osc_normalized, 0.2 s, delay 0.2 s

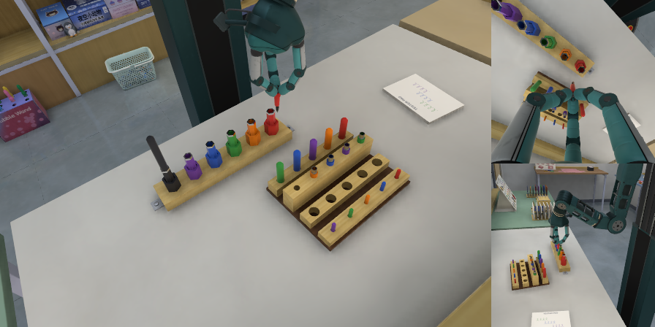R 357 -103 168, 1 0 -100, -6 100 0, 4, tips 0 -11 152, 9 5 152, -9 5 152. Camera 746 -411 546, -56 31 -77, 59 80 -11

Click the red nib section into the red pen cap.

[-0.018, 0.002, -0.010, 0.000, 0.000, 0.000, 1.00, 0.000, -0.024, 0.012, 0.030, 0.012, 0.023, -0.035, 0.017, 0.021]
